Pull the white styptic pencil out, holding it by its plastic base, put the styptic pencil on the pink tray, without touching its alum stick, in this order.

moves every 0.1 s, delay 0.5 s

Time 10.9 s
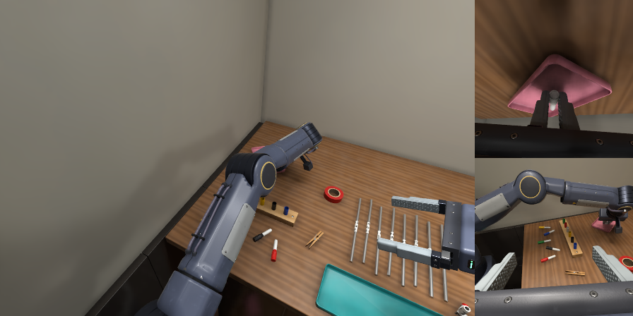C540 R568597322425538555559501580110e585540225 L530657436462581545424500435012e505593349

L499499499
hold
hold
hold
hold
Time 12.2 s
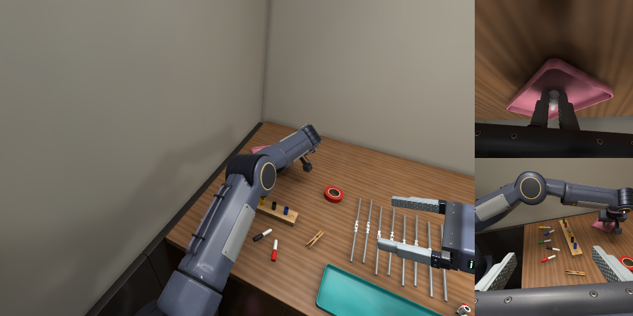C540 R568597322425538555559501580110e585540225 L530658436461580545424500435012e505594350

L503488494
L507477490
L512463485
L514457482
L513461483
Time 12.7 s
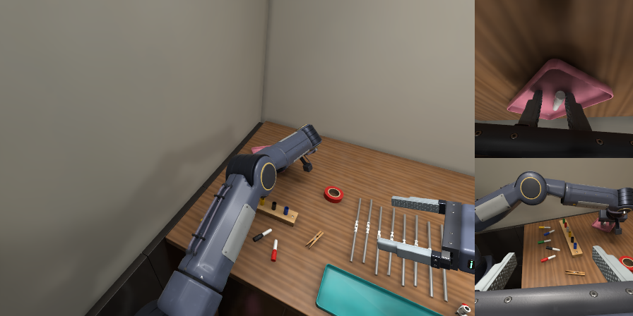C540 R568597322425538555559501580110e585540225 L530658436462581545424500435039e505594350

L509474488
L504487494
hold
hold
hold
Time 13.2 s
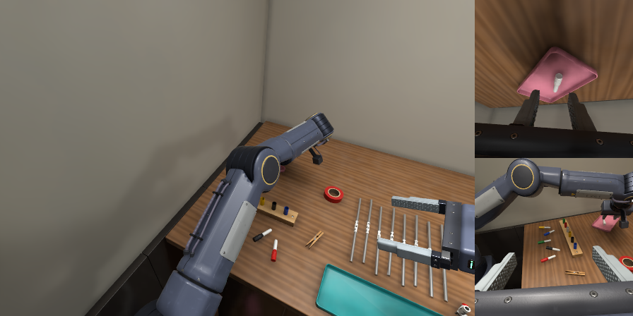C540 R568597322425538555559501580110e585540225 L536642429462580545424500435040e506584345

hold
hold
L499499499
hold
hold
